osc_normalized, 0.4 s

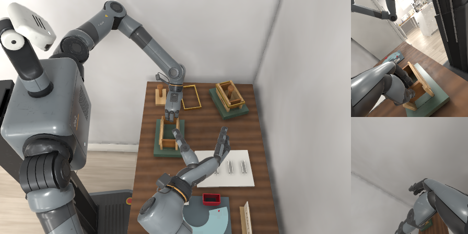R 467 -193 1443, 5 100 3, 99 -5 -10, 96, tips 17 -13 122, 29 106 123, 6 107 125, -18 107 121. L 425 227 964, -4 -4 -100, 21 98 -5, 1, tips 17 -36 123, 24 -55 124, 6 -53 125, -13 -42 57. Camera 364 -571 2024, 7 60 -80, 99 -11 0

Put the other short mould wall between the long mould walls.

[0.000, 0.000, 0.000, 0.000, 0.000, 0.000, -1.00, 0.000, 0.000, 0.000, 0.000, 0.000, 0.000, 0.000, 0.000, 0.000, 0.000, 0.000, 0.000, 0.001, 0.000, -0.118, 0.000, 0.000, 0.000, 1.00, 0.000, 0.000, 0.000, 0.000, 0.000, 0.000, 0.000, 0.000, 0.000, 0.000, 0.000, 0.000]
